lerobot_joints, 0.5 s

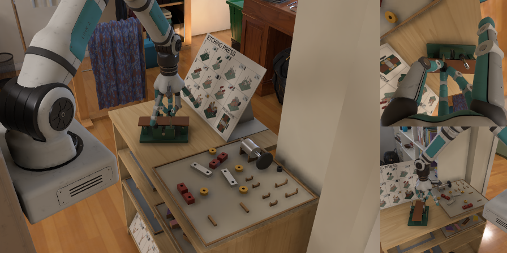R joints -26 45 96 0 39 -63, 568 247 132, 0 0 -100, 3 100 0, 11, tips 0 -14 146, 97 -32 142, 8 11 146, -8 11 147, -95 -31 143. Torso joints 742. Base. Camera -127 -704 842, 53 64 -55, 77 -64 -1
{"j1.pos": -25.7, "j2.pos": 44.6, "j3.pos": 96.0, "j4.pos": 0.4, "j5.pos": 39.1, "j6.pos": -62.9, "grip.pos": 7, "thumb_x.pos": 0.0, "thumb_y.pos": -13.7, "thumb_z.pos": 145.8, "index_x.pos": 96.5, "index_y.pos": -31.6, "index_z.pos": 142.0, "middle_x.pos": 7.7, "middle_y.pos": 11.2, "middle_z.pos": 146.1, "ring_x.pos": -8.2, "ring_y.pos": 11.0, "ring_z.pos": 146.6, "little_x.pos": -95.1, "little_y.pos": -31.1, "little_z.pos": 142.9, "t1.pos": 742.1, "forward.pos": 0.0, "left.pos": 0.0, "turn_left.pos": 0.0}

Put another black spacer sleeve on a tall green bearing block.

{"j1.pos": -25.5, "j2.pos": 46.0, "j3.pos": 95.5, "j4.pos": 0.4, "j5.pos": 38.3, "j6.pos": -63.0, "grip.pos": 0, "thumb_x.pos": 0.0, "thumb_y.pos": 1.8, "thumb_z.pos": 136.4, "index_x.pos": 96.2, "index_y.pos": -31.5, "index_z.pos": 142.2, "middle_x.pos": -1.4, "middle_y.pos": 0.1, "middle_z.pos": 138.0, "ring_x.pos": 1.8, "ring_y.pos": -0.2, "ring_z.pos": 138.5, "little_x.pos": -94.8, "little_y.pos": -30.9, "little_z.pos": 143.1, "t1.pos": 742.1, "forward.pos": 0.0, "left.pos": 0.0, "turn_left.pos": 0.0}
